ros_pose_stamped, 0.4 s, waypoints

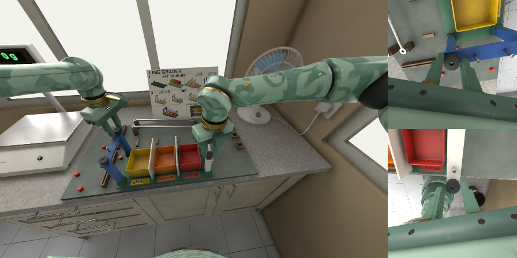R 394 -38 173, 0 0 -100, 45 -89 0, 31. L 463 316 188, 0 0 -100, -97 24 0, 31. Base. Camera 127 4 533, 72 3 -69, 4 -100 0
right_pose: {position: {x: 0.3935, y: -0.0384, z: 0.1727}, orientation: {x: 0.973, y: 0.230, z: 0.000, w: 0.002}}
right_gripper: {position: 0.0307}
left_pose: {position: {x: 0.4633, y: 0.3160, z: 0.1878}, orientation: {x: 0.617, y: -0.787, z: 0.000, w: 0.002}}
left_gripper: {position: 0.0306}
base: {forward: 0.0000, left: 0.0000, turn_left: 0.000}

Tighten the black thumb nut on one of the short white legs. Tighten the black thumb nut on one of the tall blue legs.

right_pose: {position: {x: 0.3935, y: -0.0384, z: 0.1567}, orientation: {x: 0.973, y: 0.230, z: 0.000, w: 0.002}}
left_pose: {position: {x: 0.4638, y: 0.3163, z: 0.1880}, orientation: {x: 0.617, y: -0.787, z: 0.000, w: 0.002}}
